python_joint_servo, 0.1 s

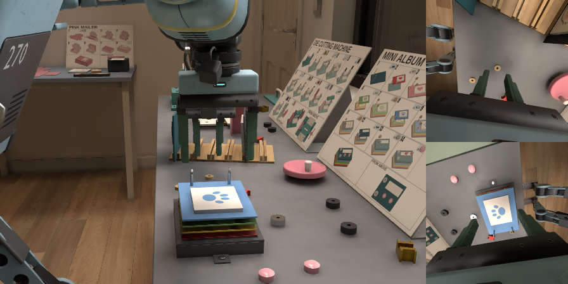R joints 122 45 -105 119 -91 79 -19, 434 -188 144, 1 0 -100, -100 -3 -1, 87. L joints 124 22 -120 107 -91 62 -7, 439 86 66, 1 0 -100, 100 -2 1, 34. Torso joints 418. Base. Camera 373 -842 348, 8 96 -27, 100 -8 0
right.servo_j([2.132, 0.789, -1.829, 2.070, -1.587, 1.372, -0.328])
right.gripper.move(0.087)
left.servo_j([2.157, 0.379, -2.100, 1.872, -1.590, 1.081, -0.126])
left.gripper.move(0.034)
torso.move(0.418)
base.move(0.000, 0.000, 0.000)

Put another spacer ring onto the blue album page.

right.servo_j([2.132, 0.795, -1.830, 2.069, -1.588, 1.374, -0.334])
left.servo_j([2.146, 0.369, -2.100, 1.860, -1.599, 1.074, -0.108])
